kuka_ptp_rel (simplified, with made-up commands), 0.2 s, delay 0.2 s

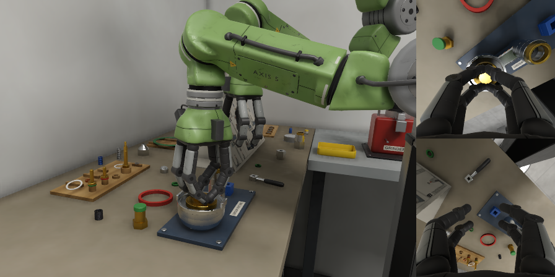R joints -38 -51 72 96 110 159 19, 280 -42 128, 0 0 -100, -63 77 0, 50, tips 18 -33 146, 18 33 147, -18 33 147, -18 -33 147. L joints -9 -61 68 97 132 131 -166, 292 164 69, 0 0 -100, -62 -79 0, 0, tips 19 4 146, 18 -6 146, -18 -4 146, -18 6 145. Torso joints 789. Base. Camera 107 659 287, 33 -92 -22, -94 -34 3

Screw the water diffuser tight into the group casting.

R: GRIP(49.5)
L: PTP_REL {A1 -0.08, A2 0.02, A3 -0.16, A4 0.18, A5 0.02, A6 -0.05, A7 0.61}
L: GRIP(16.5)
L: SET_thumb({thumb_x 0.9, thumb_y 16.3, thumb_z 2.9})
L: SET_index({index_x 0.0, index_y -18.2, index_z 4.8})
L: SET_middle({middle_x 0.0, middle_y -19.4, middle_z 4.9})
L: SET_ring({ring_x 0.0, ring_y 17.5, ring_z 5.0})
